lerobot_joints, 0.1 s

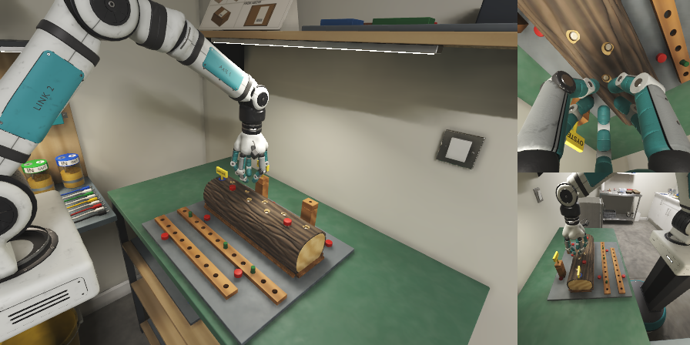R joints -4 32 90 2 58 -88, 646 51 172, 1 2 -100, -2 100 2, 28, tips 0 -23 146, 21 -7 146, 13 18 146, -13 18 146, -21 -7 146. Torso joints 720. Base. Camera 132 -538 561, 62 66 -43, 74 -67 4
{"j1.pos": -4.3, "j2.pos": 32.1, "j3.pos": 89.8, "j4.pos": 1.6, "j5.pos": 57.6, "j6.pos": -87.8, "grip.pos": 18, "thumb_x.pos": 0.0, "thumb_y.pos": -22.6, "thumb_z.pos": 145.7, "index_x.pos": 21.3, "index_y.pos": -6.8, "index_z.pos": 145.8, "middle_x.pos": 13.2, "middle_y.pos": 17.8, "middle_z.pos": 145.5, "ring_x.pos": -12.7, "ring_y.pos": 17.6, "ring_z.pos": 145.7, "little_x.pos": -20.8, "little_y.pos": -6.7, "little_z.pos": 145.9, "t1.pos": 719.8, "forward.pos": 0.0, "left.pos": 0.0, "turn_left.pos": 0.0}

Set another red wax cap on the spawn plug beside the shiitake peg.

{"j1.pos": -0.4, "j2.pos": 37.0, "j3.pos": 80.8, "j4.pos": 5.1, "j5.pos": 60.9, "j6.pos": -96.1, "grip.pos": 19, "thumb_x.pos": 0.0, "thumb_y.pos": -23.6, "thumb_z.pos": 146.5, "index_x.pos": 21.5, "index_y.pos": -7.1, "index_z.pos": 146.6, "middle_x.pos": 13.9, "middle_y.pos": 19.2, "middle_z.pos": 147.3, "ring_x.pos": -13.6, "ring_y.pos": 18.6, "ring_z.pos": 147.3, "little_x.pos": -21.3, "little_y.pos": -7.1, "little_z.pos": 146.8, "t1.pos": 719.8, "forward.pos": 0.0, "left.pos": 0.0, "turn_left.pos": 0.0}
